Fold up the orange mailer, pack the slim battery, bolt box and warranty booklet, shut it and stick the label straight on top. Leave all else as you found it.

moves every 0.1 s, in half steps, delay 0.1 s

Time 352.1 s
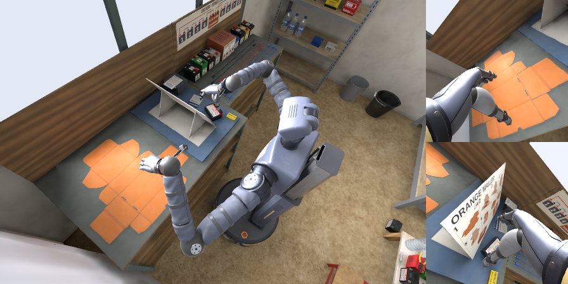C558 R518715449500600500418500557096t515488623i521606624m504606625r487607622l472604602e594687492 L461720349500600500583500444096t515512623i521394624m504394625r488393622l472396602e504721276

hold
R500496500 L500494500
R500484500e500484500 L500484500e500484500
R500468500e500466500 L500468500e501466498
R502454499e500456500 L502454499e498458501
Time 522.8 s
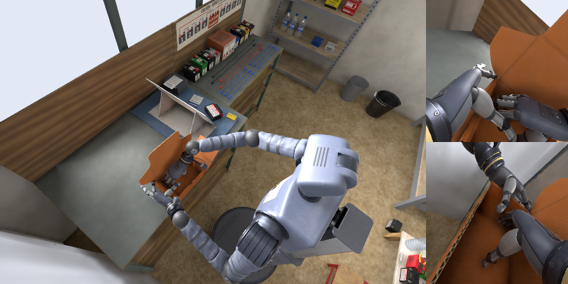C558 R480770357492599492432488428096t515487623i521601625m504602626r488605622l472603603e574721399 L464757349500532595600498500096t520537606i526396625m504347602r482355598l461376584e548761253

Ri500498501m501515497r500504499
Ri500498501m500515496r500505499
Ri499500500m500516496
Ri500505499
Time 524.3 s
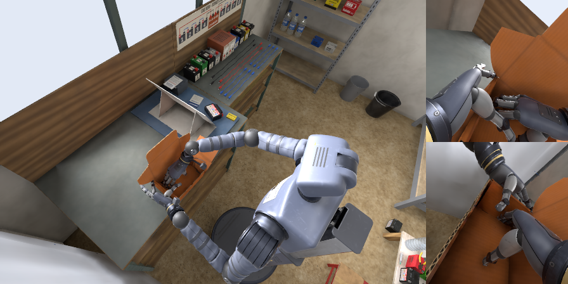C558 R480770357494600494432492428096t515490624i524608623m505610625r487613619l473602604e573721399 L464756348500531595600498501096t518537606i525395625m504347602r482355598l461376584e548761253

Ri505516491m500518493r490516491
Ri503516491m498518493r493516491
hold
hold
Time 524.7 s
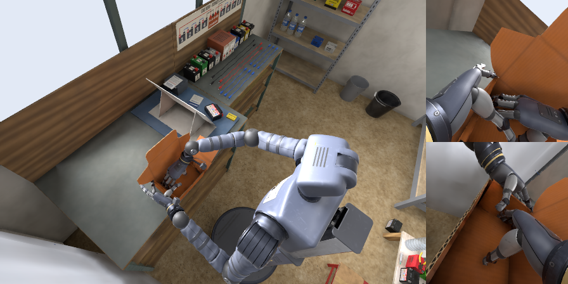C558 R480770357495600495432493427096t515490624i526614619m505615623r481619617l473601604e573720398 L464756348500531595600498500096t519537607i525395625m504347602r482355598l461376584e548761253

hold
hold
hold
hold
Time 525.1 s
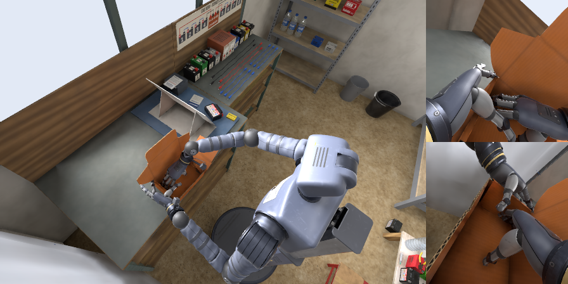C558 R480770357495600495432493427096t515490624i526615619m505616623r480619616l473601604e573720398 L464756348500532595600498500096t519537607i525395625m504347602r482355598l461376584e548761253

hold
hold
Rt500501500i502509494m500512496r498510494l501500500
Rt500501500i502510494m500518492r498516490l501500500
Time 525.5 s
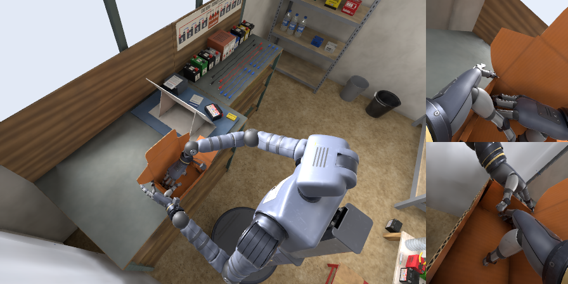C558 R480770357495600495432493427096t515490624i526615618m505616623r480620616l473601604e573720398 L464756348500532595600498500096t519537607i525395625m504347602r482355598l461376584e548761253

Rt500501500i502510493l500501500
Ri502514492r498516489l499500500
Ri501515490m500517491r498516489
Ri501515490m500517491r498515489
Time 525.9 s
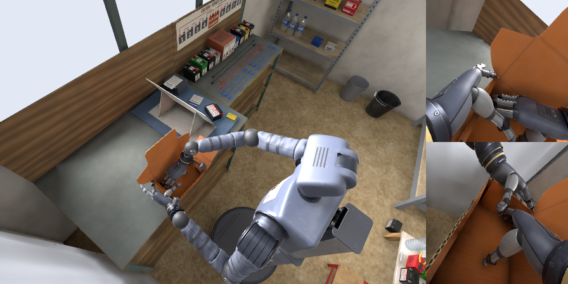C558 R480770357495600495431493428096t515490623i527620615m505621621r480624614l473600605e573720398 L464756348500532595600498500096t519537607i525395625m504347602r482355598l461376584e548761253

Ri500515489m500517490r498515488
hold
hold
hold
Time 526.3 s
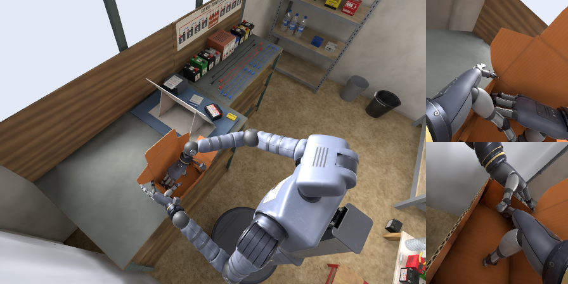C558 R480771357496600496431494427096t515489623i527627611m505628617r479631609l473600605e572720398 L464756349500532595600498501096t519537606i525395625m504347602r482355598l461376584e548761253

L500514506
L500510506
L500506506
L500504506
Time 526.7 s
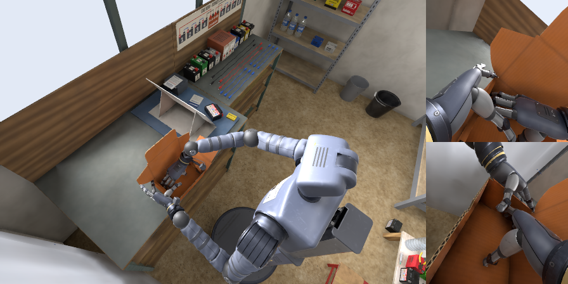C558 R480771357496600496432494427096t515489623i527628610m505629617r479631609l473600605e573720398 L464756349500532595600498501096t518537606i525395625m504347602r482355598l461376584e548761253

hold
hold
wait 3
L505508511
L509512516e493498490
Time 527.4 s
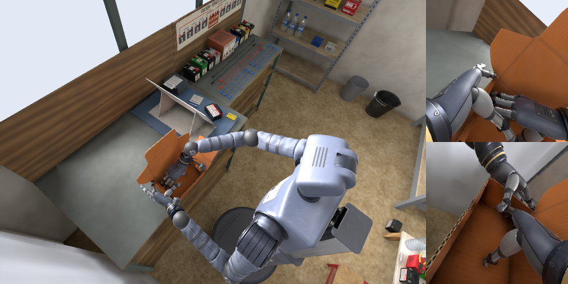C558 R480771357496600496432494427096t515489623i527628610m505629617r479631609l473600605e573720398 L464756349500531595600498501096t517537606i524394624m504347602r482355598l461376584e549761253

L512516520e490498488
L512518521e493498491
R496510493 L510522520t499500500e496498495
R498510494 L510528520i501512504
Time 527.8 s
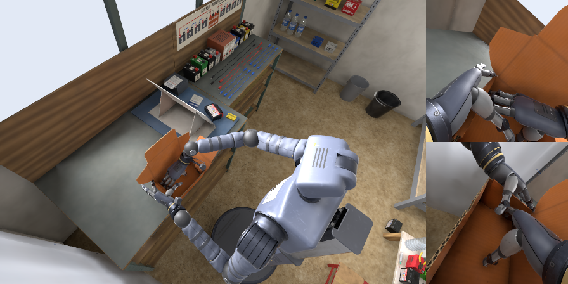C558 R480771357496600496431494428096t515489623i527627610m505629617r478631609l473600605e573720398 L465756350498530595600499502096t517537606i525390623m504347602r482355598l461376584e548761252

R499508498 L509532518t498500500i501512504
R499508498 L509536518
R500508500i501501500m501502501r501503498 L507536519
Ri502500501m501498504r502504498 L507534519
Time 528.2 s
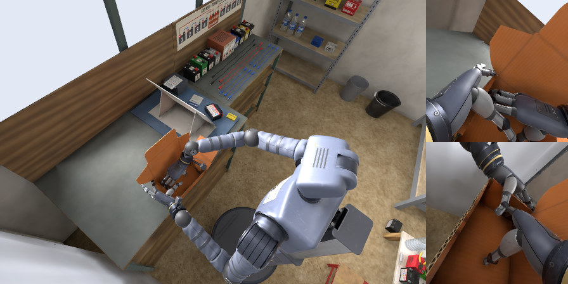C558 R481770357495600495432493427096t514491624i527629609m504631616r478633607l473600605e573720399 L466757350498532595600500502096t519537607i528389622m504347602r482355598l461376584e549761253

Ri503499502m502495506r504504498
R498510499i504499501m502497504
Ri503500499m500504499r505508494
Ri502502497m499506496r506511491
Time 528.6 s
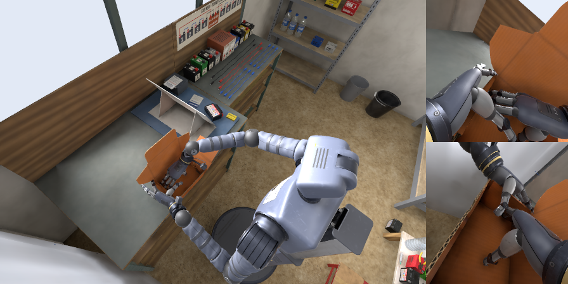C558 R481770357494600494431492428096t514490623i531628611m506630620r478632609l473600605e574721399 L466757350498532595600500503096t519537607i528389622m504347602r482355598l461376584e549762253

hold
Ri497501499m499505495r500503496
Rm499508494r499505494
Ri496500501m498510492
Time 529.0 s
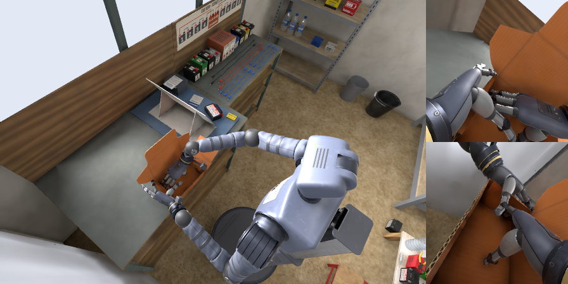C558 R481770357494600494431492428096t514491623i529629609m505631618r478633608l473600605e574721399 L466757350498532595600500503096t519537607i528389622m504347602r482355598l461376584e549762253

R498510499i496500501m499513490r500507492 L507532519
Ri498500501m500516489r501509491
Rm501512492r501507494 L507532519501508498500t496496503i493504502m500522517r504522517l509503503
Rt500499500i501500500m500504498r500502500l500501500 L506526515494510487500t496488509m500547524r505538524l511509510
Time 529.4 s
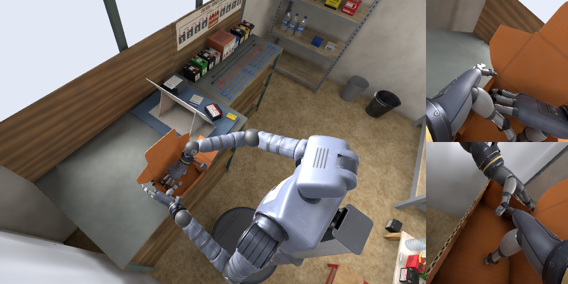C558 R481770357495600495432493427096t513492624i526629610m504632617r478634605l473600605e574721399 L466758350498532595600499502096t519536607i528388622m504351606r483358602l463376585e549761253

Ri502501499m500499500r499498502 L504520507486512479500t496488509m500543520l509510510
Rt500496499i501502498m500499501l500502499 L492508488488512480500t497490507l503512510
Rt499496499i501504498l500503499 L485494467490510488500t498493505l501511509
Rt499496499r500501500 L486486458489514499500t499495502r501501500l500506504
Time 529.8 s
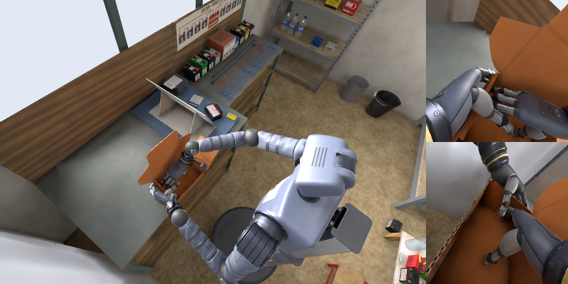C558 R480770357494600493432491427096t515490624i527628611m504630618r478632608l472602604e574721399 L465758347508541591599486497096t517524617i522391623m505391625r487392621l472391599e542760250

R502510501i498498503m499493503r504493505l500503498 L491482459486522510500t499495502l500505503
R504502501500502500500i497496503m500488504r505490507 L496482472485526514500t500491504
R512490505502508499500t500495498i497495503m500490503r504490507 L504486486483528515500t500494502i499505502m500503500r500501500
R517468508501512498500i498496502m500496501r502496503 L510486493482528517500t500478505i499514504m500508501r500504501
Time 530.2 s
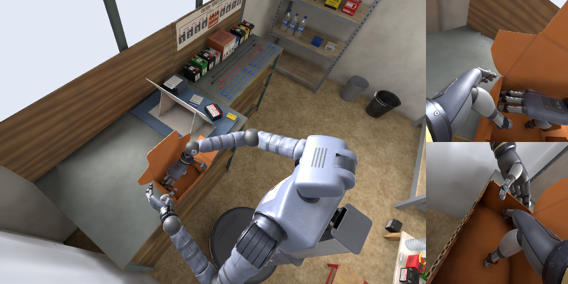C558 R481770357495600495430492429096t513487623i524625615m504620622r482624614l473602603e575721401 L465754340519552583598494481096t515516621i521394624m505394626r488392621l472395601e530752237

R517450508503510497500t501499500i499494504m500496502r502494503e508474529 L513484494484524517500t500497502i499500500m499500500r500501501
R511464503t501501501i499490506m500492503r503490505e503476520 L509490493490514509500t500492503i500502501m500501500
R504488499t501502501i498487507m500490503r504488505l499502499 L501498498497506503500t500508499i501492498m500495499
Ri498488506m500491502r503491504 Lt500504499
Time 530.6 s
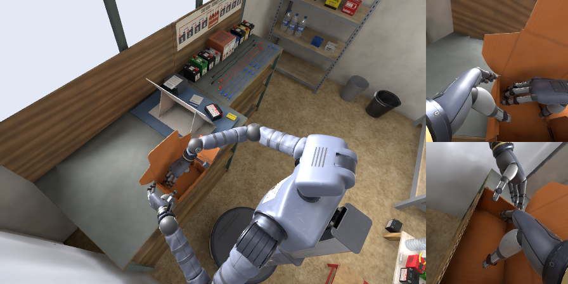C558 R484763358496600496427494432096t515486622i523615620m504613624r485614619l473603603e576717405 L467752339524561576595500470095t515507624i521398625m504396626r488393622l472396602e524747232

Rr502494502
Ri499496501m500497500
R502500499500502500500i500498501m500498500r501498501
Le517520522
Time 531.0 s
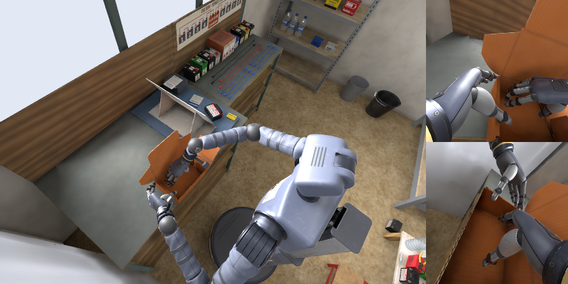C558 R484762358496600496427494432096t515488623i521604625m504607625r487608621l472604602e576717405 L467753339525561576595500469096t515512623i521396625m504394625r488393622l472396602e524747232

L500500500e536540546
Rr500499500 Le541544557
Le540538561
Le539534566
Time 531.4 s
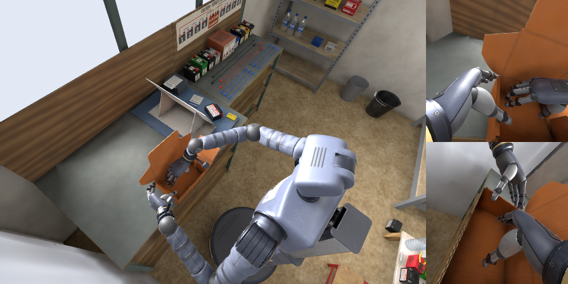C558 R484763358496600496426494432096t515488623i521606624m504607625r487607622l472604602e576717405 L467752339525560576595500469096t515512623i521396625m504394625r488393622l472396602e532756243

Le538530568
L499500498e535526571
Le527518561
hold
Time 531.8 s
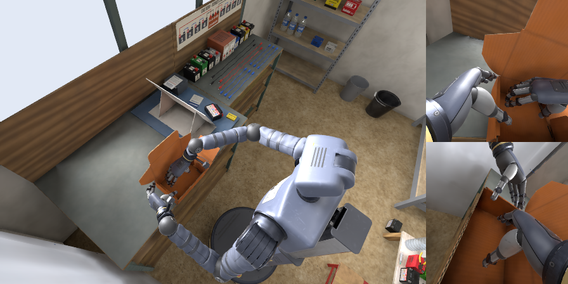C558 R484763358496600496426494433096t515488623i521606624m504607625r487607622l472604602e576717405 L467752339525560576595500469096t515512623i521396625m504394625r488393622l472396602e539761258

hold
hold
R506460500501502498500 L505494496491510507500
R511420503503506495500 L510488493485522514500
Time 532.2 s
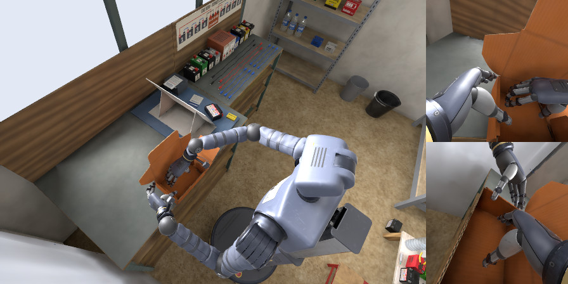C558 R484760358497600497426495433096t515488623i521606624m504607625r487607622l472604602e576716406 L467752338526563573594501467096t515512623i521396625m504394625r488393622l472396602e538761257

R512404505505508495500 L512482490482528517500
R513414503505506495500 L514482490482526516500
R509446502503504497500 L512484492482526516500
R502482501501502498500 L512484492483526515500
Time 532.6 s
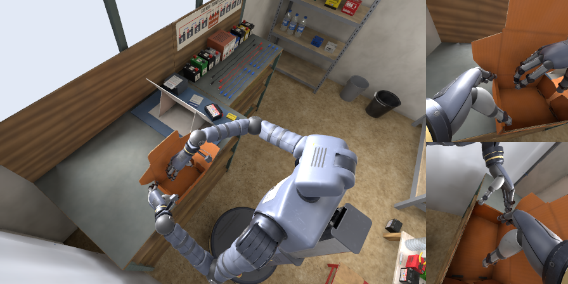C558 R487742359499600500423499436096t515488623i521606624m504607625r487607621l472604602e575707409 L470749336530576558585506448096t515512623i521396625m504394625r488393622l472396602e529757251

L512484492484526517500
L514484492482528517500
L514484490482528516500
L514484492483526515500e462478492
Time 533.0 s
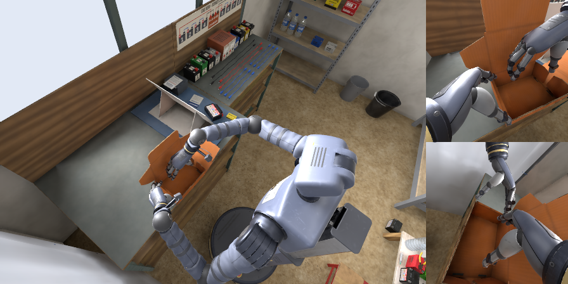C558 R487742359500600500423500437096t515488623i521606624m504607625r487607621l472604602e575707409 L473745333530587539570508429096t515512623i521396625m504394625r488393622l472396602e519752247

L512484492483526515500e465478495
L512484492483524515500e465478493
L509490495490514509500
L504498499
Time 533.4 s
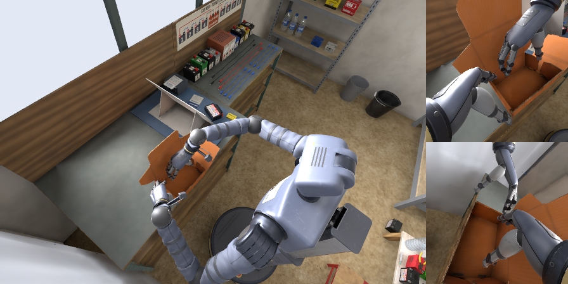C558 R487742359500600500423500437096t515488623i521606624m504607625r487607621l472604602e575707409 L476743331527593527559506419096t515512623i521396625m504394625r488393622l472396602e513748246

hold
L500500500500500500500
R507498502t500509501i500496501m500495500r500496500l500497502
R541496507497508505500t500516501i500488501m500487500r500488500l500491505
R579494513494516508500t500515501i500488501m500487500r500488500
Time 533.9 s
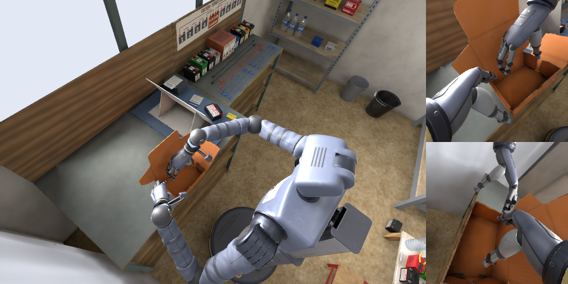C558 R490742359499600499421499438090t515496624i521600626m504601625r488602622l472601604e578708412 L475743331527593526558506419096t515512623i521396625m504394625r488393622l472396602e513748246

R599494518494518508500t500513500i500491499m500487500r500488500l501491504e591518560
R599494520494518508500t500513500i500491499m500488500r500488500l501491503e594512555 L507498502499500502500
R594502524494516508500t500514500i500489500m500488500r500488500l500491502 L525498514491494511500
R589510529496512507500t500514500i500487500m500488500r500488500l500488501 L545498527482488517500
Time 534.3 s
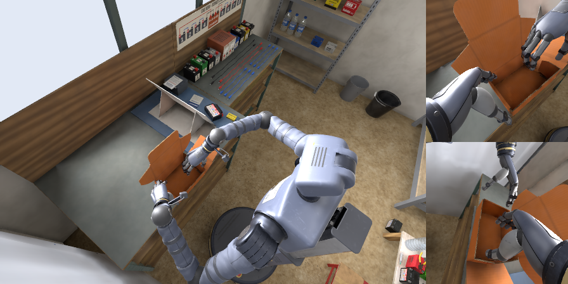C558 R509741363492600496415491449062t515510624i521588625m504587625r488588622l473590609e599712424 L477743332525593525559506419096t515512623i521396625m504394625r488393622l472396602e512748246

R586518540496508507500t500511500i500488500m500488500r500488500l500487500 L557496534477486523500
R582526550495504505500i500488500m500488500r500488500l500488500 L560498535477486523500
R577530553495502505500t500501500i500495500m500495500r500495500l500495500 L558506536477488523500
R573532552496502507500t500502500i500495500m500496500r500495500l500496500 L551522534479488520500
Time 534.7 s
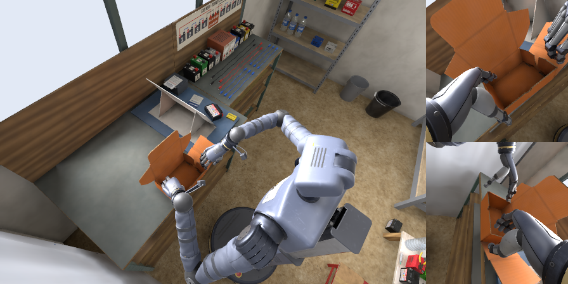C558 R527745372486599493413485454035t515523624i521573625m504572625r488573622l472575609e625714429 L488743338507599511566504425096t515512623i521396625m504394625r488393622l472396602e508748255

R573534552496502507500t500502500m500499500r500498500 L533548520485492513500
R572536550496504507500t501512497i500493498m500497499 L515570508491496505500
R558546544493510512500t500503500i500498500m500499500l500499500 L504580501
R539560535493516519500t500498500i500500501 L501580498498500499500
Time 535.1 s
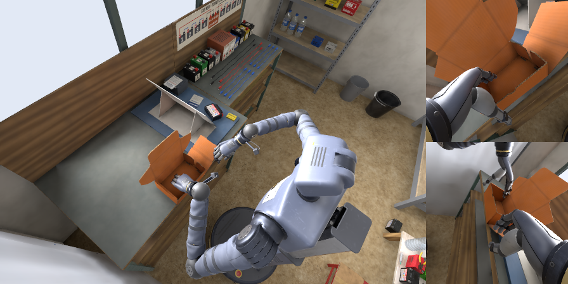C558 R542753384479597490412477458025t515528623i521568624m504570625r488570622l472573609e650711428 L494755342499600501570502429096t515512623i521396625m504394625r488393622l472396602e513751255

R523568529491520521500i500502501 L499572498
R510564522491522519500i500501500 L496560501499500498500
R487540520495518512500 L496544501499500496500
R467514517499512504500 L495530504
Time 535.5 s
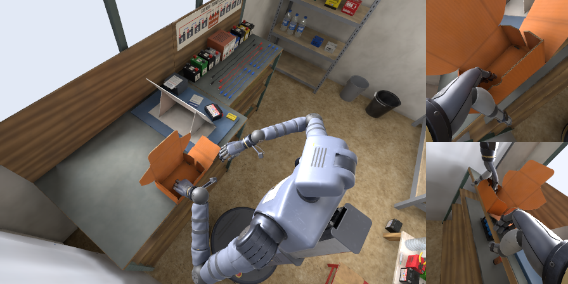C558 R546766389464593488412462473030t515524624i521569625m504570625r488570622l473572609e659715423 L494770342500600499570499428096t515512623i521396625m504394625r488393622l472396602e518752250

R457500516501512502500 L488518508
R457500516500512500500 L486518510498500499500
R472502512 L488516508
Lm499498501
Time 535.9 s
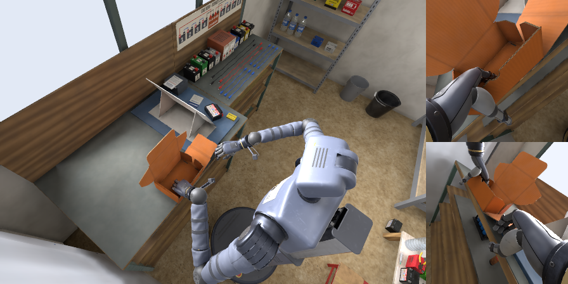C558 R538767393462592491410461480031t515524624i521569625m504570625r488570622l473572609e654721422 L492771344499600501570501428096t515512623i521396625m504395624r488393622l472396602e518753251

hold
R496500501 Lm499496501
Lm499495501
Rl499501500 Lm499494501
R494502502
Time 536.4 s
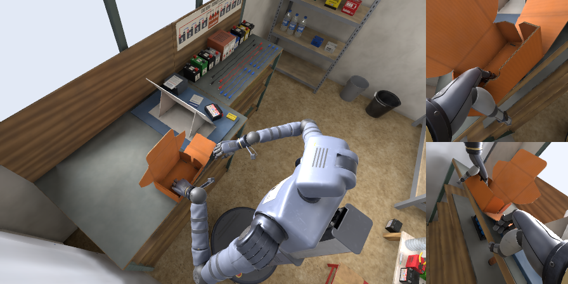C558 R538767393462592492410461480031t515524624i521569625m504570625r488570622l473572609e654721422 L492771344498600501570502428096t515512623i521396625m504396625r488393622l472396602e518753251

Lm499494501
hold
L499514498494500493500
Lm500500501
Lm500502501
R509502493 L502506501496494495500m500503502
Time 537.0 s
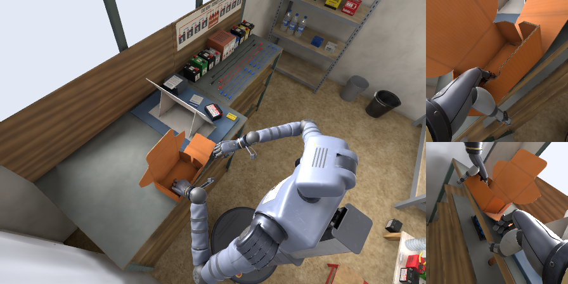C558 R537767393462592492410461480031t515524624i521569625m504570625r488570622l472572609e654722422 L491771344498600501570502428096t515512623i521395625m503389625r488393622l472396602e518753251

R532500481 L512488505496484495500
R552500471 L530474517497482497500m500505502
R559500467l500499500 L549468534499488498500m500504500
R547498474 L561470547500494500500m500502499
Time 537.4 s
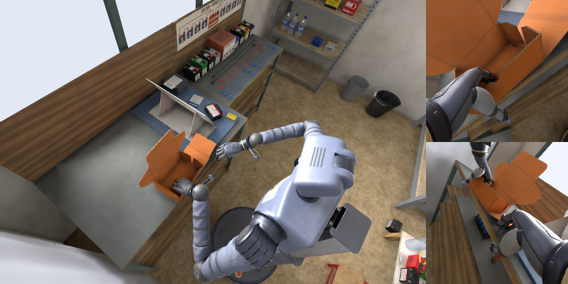C558 R545767389462592492410461480031t515524624i521569625m504570625r488570622l472573609e663720419 L496768346500600500576500436096t515512623i521395625m504393627r488393622l472396602e520756260

R522500490 L565476554
L563480555
L563482553
L558484536
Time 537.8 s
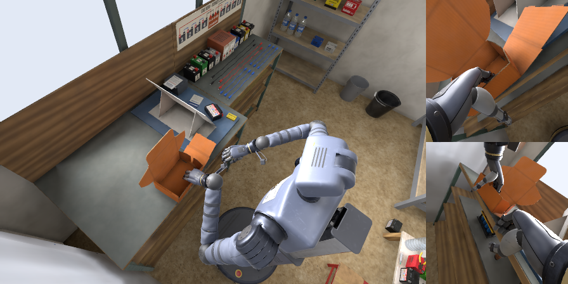C558 R549767386462592492410461480031t515524624i521569625m504570625r488570622l472572609e665719418 L510763358499600500578501437096t515512623i521395625m504394626r488393622l472396602e525758276

L546492510
L533498493
L522500483
L517500481
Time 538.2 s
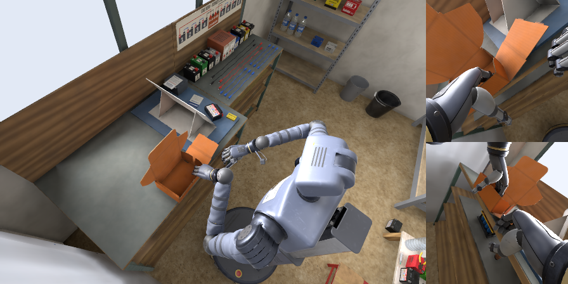C558 R549767386462592492410461480031t515524624i521569625m504570625r488570622l472572609e665719418 L520761360499600500577501437096t515512623i521395624m504394626r488393622l472396602e529759279

L515502479
L515500479
L515500481
R499498498 L507492488500502500500e495496495
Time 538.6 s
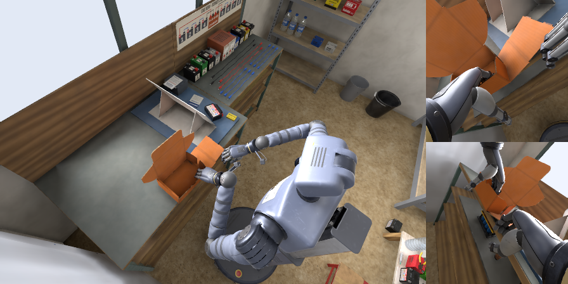C558 R550767386462592492410461480031t515524624i521569625m504570625r488570622l472572609e665719418 L523761355499600500577501437096t515512623i521395624m504394626r488393622l472396602e531760275

L490472503500506500500
L481458507502514501500
L484454502505526503500
L486454496505532505500
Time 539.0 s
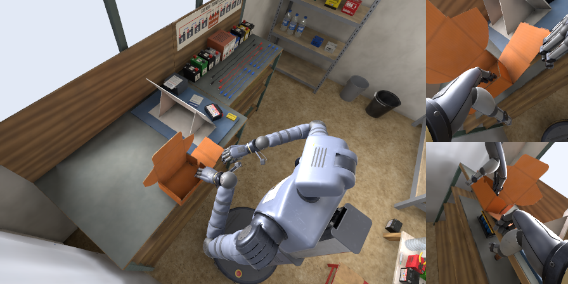C558 R549767386462592491410461480031t515524624i521569625m504570625r488570622l472572609e665719418 L521755356499600501572502431096t515512623i521395624m504394626r488393622l472396602e525758277

L484454494506534507500i500499500
L484454494508536506500
L482454497507536504500
L487466497505526503500
